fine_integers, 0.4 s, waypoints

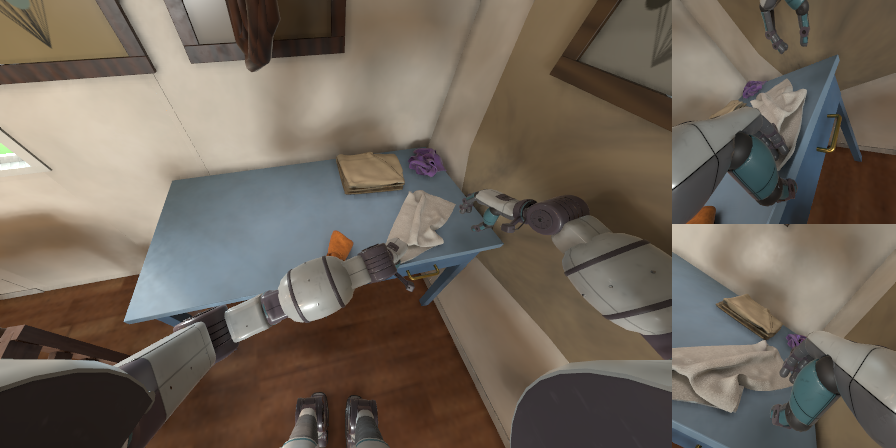R 594 -464 944, 19 5 -98, 96 21 20, 49, tips 21 23 153, 30 93 155, 5 93 154. L 484 -198 819, 10 -6 -99, -84 54 -12, 43, tips 21 -26 153, 30 -90 155, 6 -90 155. Base. Head 0 52. Camera 101 1 1542, 62 0 -79, 0 -100 0
59358,-46414,94408,18913,23415,2401,4882,2100,2330,15309,2993,9252,15457,546,9251,15439,48440,-19845,81919,-14777,27061,-1584,4319,2103,-2618,15306,2969,-8977,15456,572,-8977,15495,0,0,0,11,9085

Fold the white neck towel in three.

59400,-46472,94355,18918,23413,2391,4895,2117,2361,15311,2988,9208,15453,549,9259,15435,47834,-20108,80816,-13982,25557,-5114,4317,2119,-2651,15310,2969,-8878,15556,587,-8945,15527,12,-6,0,31,9085
